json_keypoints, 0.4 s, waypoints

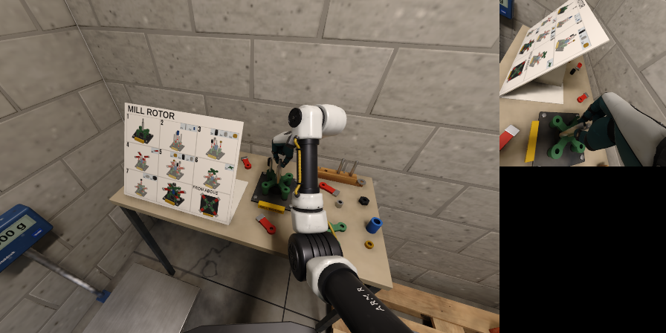R 584 -129 191, 1 1 -100, 78 63 1, 1, tips 15 36 125, 16 59 125, 7 45 64, -10 41 58, -22 41 52. Base. Camera 90 -6 622, 74 -3 -67, -4 -100 0
{"arm": {"points": [583.4, -130.2, 310.9, 576.1, -135.6, 190.8, 592.2, -122.5, 191.0], "thumb": [15.3, 36.1, 124.5], "index": [15.7, 58.8, 125.4], "middle": [6.7, 45.0, 64.4], "ring": [-10.0, 41.4, 57.7], "little": [-21.8, 41.5, 52.4]}, "base": [0.0, 0.0, 0.000]}

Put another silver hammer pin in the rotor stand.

{"arm": {"points": [598.7, -85.8, 303.0, 594.1, -91.9, 182.8, 607.4, -77.0, 183.2], "thumb": [16.1, 42.9, 122.3], "index": [16.7, 52.0, 123.4], "middle": [6.6, 44.5, 64.5], "ring": [-10.1, 41.5, 57.4], "little": [-21.5, 41.6, 52.5]}}
